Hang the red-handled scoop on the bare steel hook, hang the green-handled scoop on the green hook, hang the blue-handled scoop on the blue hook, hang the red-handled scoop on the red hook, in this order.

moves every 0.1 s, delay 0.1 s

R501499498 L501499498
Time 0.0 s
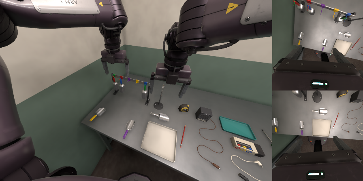C542 R532568322500600500597500477110e565483245 L474569361500600500597500477110e434498296

B500496500
B501486500
R502500499 L502499498 B502473500
B503461500
B503451500
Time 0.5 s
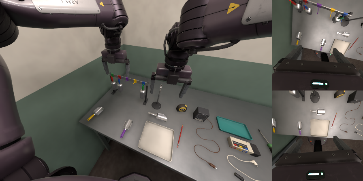C542 R534568322501600500597499477110e565483245 L475569361501600500597499477110e434498296

B504444500
B504442501
B504444501
B503448500
R497499499 B503455500
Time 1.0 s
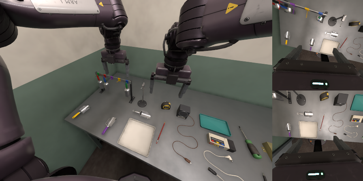C542 R532568322500600500597500477110e561483246 L474568361500600500597500477110e430498297

B502465500
B501477500
hold
hold
hold
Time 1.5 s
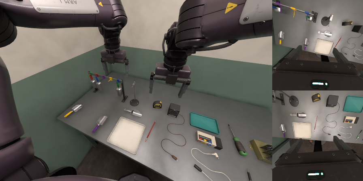C542 R531568322499600500597500477110e563483246 L473568361500600500597500477110e431498296

hold
hold
hold
hold
hold
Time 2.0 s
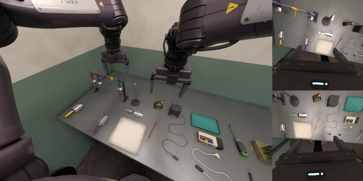C542 R532568322500600500597500477110e565483246 L474568361500600500597500477110e434498296

hold
L494503501503500499460
L489506504506501498460e480502496
L482509507510501497460e467505493
L476512510514501495500
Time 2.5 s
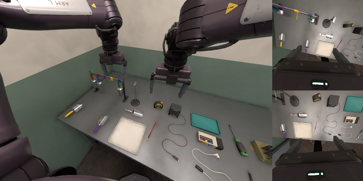C542 R532569322500600500597500477110e565483245 L471571363502600506597500476110e429499295

L472515512516502494500e447524492
L470516514517502494460e445535493
L470516515518502494460e446542491
L470516514518502494468e450547487
L471515513518502494500e455552484
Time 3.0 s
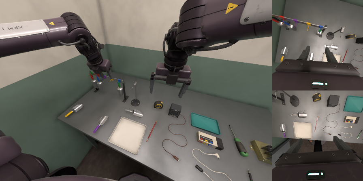C542 R532568322500600500597500477110e565483246 L455580371514592537596497472046e400514289

L471515513518501495500e461556481
L470514513518501494500e467556475
L470514513518502494500e473553470
L470514513518502494500
L469514513518502494500
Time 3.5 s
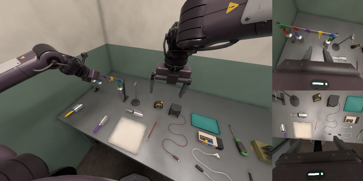C542 R533568322500600500597500477110e565483246 L438588379525573564595496468036e379544276

L470514513518502494500
L470514512518501494500e494524470
L469513512518501494500e496513474
L469513512518502494500e498506483
L470512512518502494500e499499493
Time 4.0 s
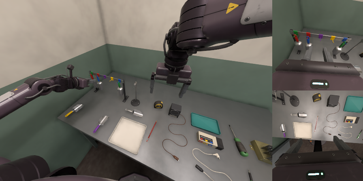C542 R533568323500600500597500477110e565483246 L418597388534541585593497464036e374561256

L470512511518502494500e500493504
L473511509516502495500e501491514
L478509507514502496500e502490520
L485506504510501496500e503493521
L491502502507500497500
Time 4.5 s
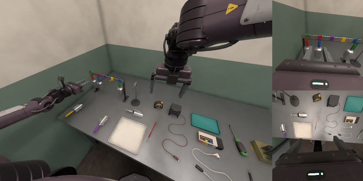C542 R533569323500600500597500477110e566483246 L405603392539516591592500460036e374558259

L496500500504500499500
hold
hold
L501498499
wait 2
L502497499
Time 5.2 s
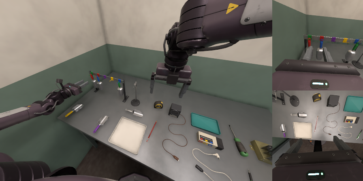C542 R533568322500600500597500477110e566483246 L403604393540511591592500460036e375557263

L502497498
hold
L501498498
hold
hold
L499501505
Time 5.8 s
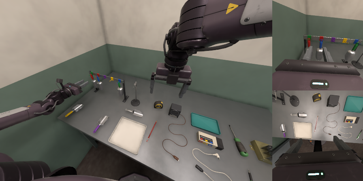C542 R533568322500600500597500477110e566483246 L403604393540511591592500460036e375557263

L497504513
Re498501503 L496510524e512499538
L494515534e519505547
L497517539e524515549
L500511540501499500500e527518545
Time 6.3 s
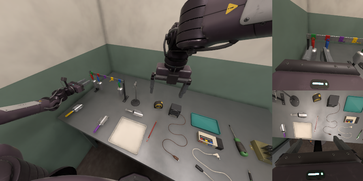C542 R533569323500600500597500477110e566483246 L401609406540511591592500460036e379557278

L504507535
L508501530
L508499521
L506498512
L502498505
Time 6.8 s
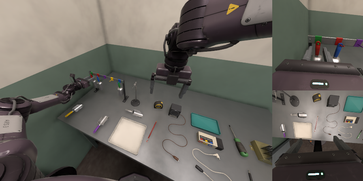C542 R533569322500600500597500477110e566483245 L403613423539510591592500460036e391566295

hold
L501498498
hold
hold
L501498499500500500464
hold
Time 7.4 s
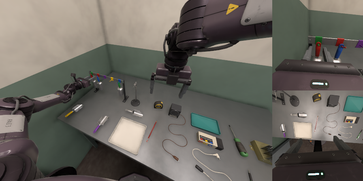C542 R533569322500600500597500477110e566483246 L403613424539510592592500461036e393566296

hold
hold
hold
hold
L501498498499500500500
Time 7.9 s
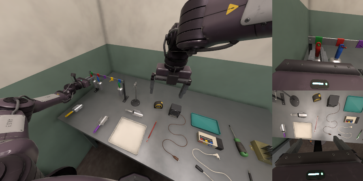C542 R533569322500600500597500477110e566483246 L403613424539510591592500461014e393566296

L500498496496500502500
L498498493491500504500
L496497490488499506500
L496497486486500506500e487482486
L496495484489500505500e487489483
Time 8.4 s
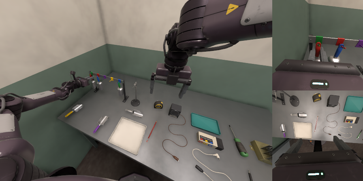C542 R533569322500600500597500477110e566483245 L402613422537523590592500461014e388559292

L496492482493500503500
L500489480
L507490479
L517492480500501500500
L525495482
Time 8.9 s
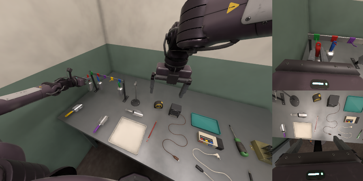C542 R533568322500600500597500477110e566483245 L402609412536535586592500462014e381554280

L534497483
L541498482
L545498480
L548498479
L548499478
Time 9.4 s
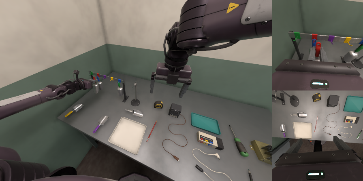C542 R533568322500600500597500477110e566483246 L421608403537535586592500461014e378555274

L548499479
L548499479
L548499479e504498512
L548499479500500500500e506497516
L549498479e508498519
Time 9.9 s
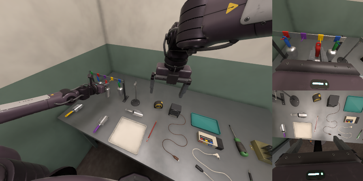C542 R533569322500600500597500477110e565483246 L447608392536536586592500461014e378555276

L548499478e509499521
L547499479e512499524
L542499481e513497524
L536499484
L526498488
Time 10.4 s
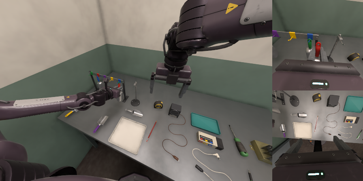C542 R533568322500600500597500477110e565483246 L473608381536536586592500461014e384554286

L516499492
L508499495
hold
hold
hold
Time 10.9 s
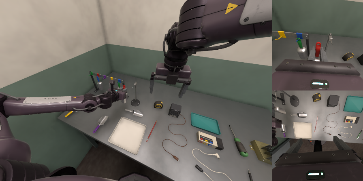C542 R532568322500600500597500477110e565483246 L481608378537536586592500461014e387554291

L508500496
L517500494
L524500492
L526501492
L523503497
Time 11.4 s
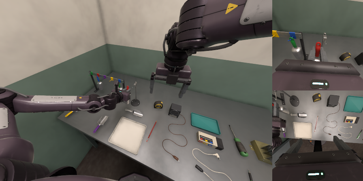C542 R533569322500600500597500477110e565483246 L488608375537536586592500461014e390554295

L518505502e517499517
L511504504500501500500
L505503505
L503502504
L503502504
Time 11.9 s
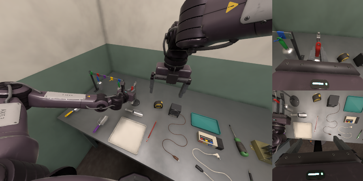C542 R532568322500600500597500477110e565483245 L495611377537536586592500460014e396554302

L504503506502500499500
L505503508506500498500
L506501510510500496500
L505499510513500495500
L504499507512500495500e514517508
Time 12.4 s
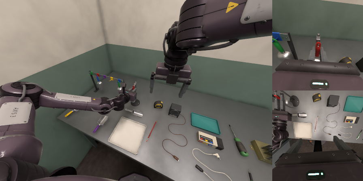C542 R532568322500600500597500477110e565483245 L497612382538525589592500460014e401557306

L502499504509500496500e510517505
hold
hold
hold
hold
hold
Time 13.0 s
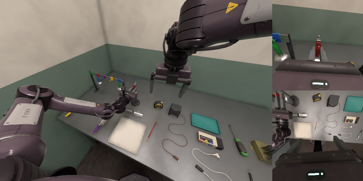C542 R532568322500600500597500477110e565483245 L498612384539514591592500460014e405562308

hold
L501500499
L501500498
hold
hold
hold
L501499499500500500522
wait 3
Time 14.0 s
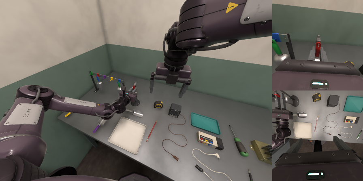C542 R532568322500600500597500477110e565483246 L498612384539514591592500460014e405563308

hold
hold
hold
hold
hold
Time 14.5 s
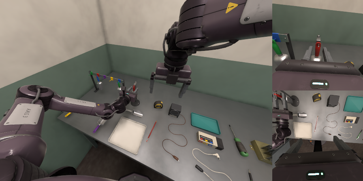C542 R532568322500600500597500477110e565483246 L498612384539514591592500460036e405563308

hold
hold
L497499491501500500500e496506496
L491500484e489510490
L479499480502499499500
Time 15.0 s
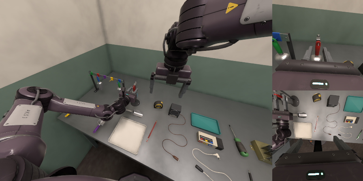C542 R532568322500600500597500477110e565483245 L497613382539513591592500460036e404564307

L469499481e477505480
L460499493e471501473
L454499507501500500500e473495473
L455499518e480491479
L461500524e487490486
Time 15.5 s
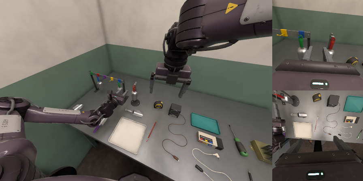C542 R532568322500600500597500477110e565483246 L476613380539511592592500461036e391565295

L475499529
L488499531
L498498524
L503499515
L503498506
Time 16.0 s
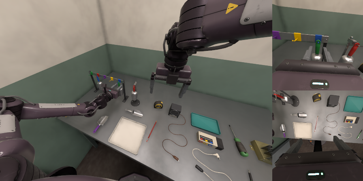C542 R533569322500600500597500477110e565483246 L467613394539511591592500461036e389562293

hold
L501499498
hold
hold
hold
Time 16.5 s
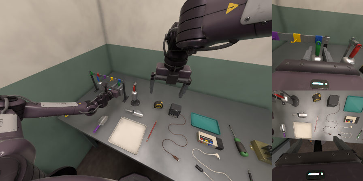C542 R533568322500600500597500477110e565483246 L467613396539511592592500461036e390562294

L501499499500500500464
hold
hold
hold
hold
hold
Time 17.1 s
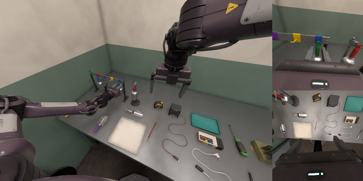C542 R533568322500600500597500477110e565483246 L467613396539511592592500461020e390562294

hold
hold
L500498497498500501500
L499498494494500503500
L498498492490500504500
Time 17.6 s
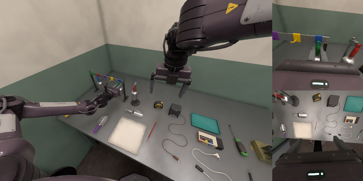C542 R533568322500600500597500477110e565483245 L467613395539514591592500461014e389562294

L497498490487500506500
L495496486487500506500
L494493484491500504500
L491491485495500502500
L485491488
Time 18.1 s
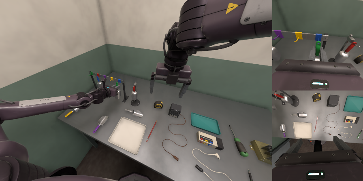C542 R533568322500600500597500477110e565483246 L464611389536535586592500461014e383556286

L478491494
L474494501
L468497508
L462499514
L456499518
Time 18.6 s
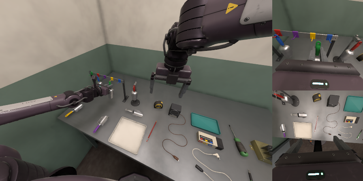C542 R533568322500600500597500477110e565483246 L450609389536536586592500461014e378556276

L453499519
L452498520
L453498520
L453499519
L453498519
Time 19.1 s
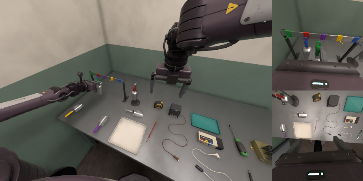C542 R533568322500600500597500477110e566483246 L421609402537536586592500461014e377556273

L458498517
L465499514e505498513
L473499513e506498515
L479500513e506500516
L485502512
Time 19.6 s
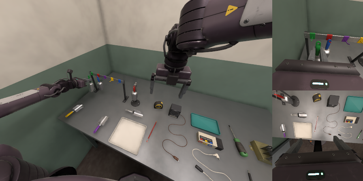C542 R533569322500600500597500477110e566483246 L403610410537536586592500461014e379556277

L492502511
L498502507
hold
hold
hold
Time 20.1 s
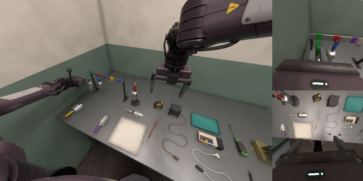C542 R533568322500600500597500477110e566483245 L400610414537536586592500461014e382556283

hold
hold
L502501502
L504502505
L504502505
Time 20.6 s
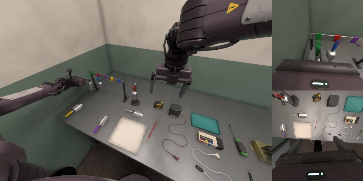C542 R533568322500600500597500477110e566483246 L400611416537536586592500461014e382556284

L504502505
L504502506503500499500
L505502508506500498500
L505501509510500496500
L506499510513500495500
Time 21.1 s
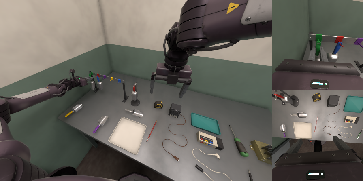C542 R533568322500600500597500477110e566483245 L402613420537529588592500461014e385559288

L505498507511500495500
L504498504508500496500
L502499500505500498500
L501499498
hold
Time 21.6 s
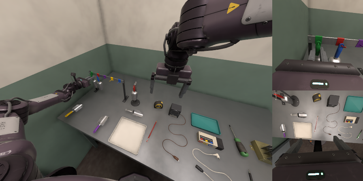C542 R533568322500600500597500477110e566483245 L403613423539513591592500461014e390567293

hold
L501499499500500500522
hold
hold
hold
hold
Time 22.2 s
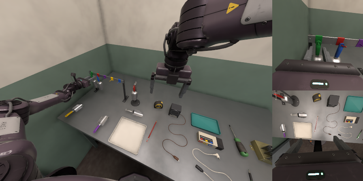C542 R533568322500600500597500477110e566483245 L403613424539513591592500461036e391567294

hold
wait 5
L501497498
hold
hold
hold
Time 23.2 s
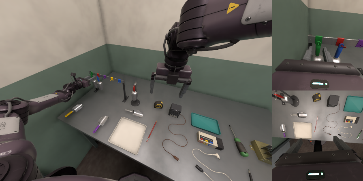C542 R533568322500600500597500477110e566483245 L403613423539513591592500461036e390567294

L498498491
L497498482501500500500
L500497473
L506497468502500500500
L521497472e489491485
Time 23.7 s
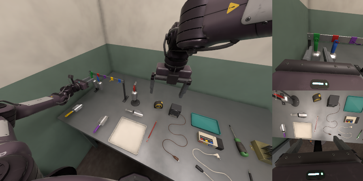C542 R533568322500600500597500477110e566483245 L403612413539511592592500461036e384563285

L535499482e496493495
L536499501
L528500514
L519500517
L510499513
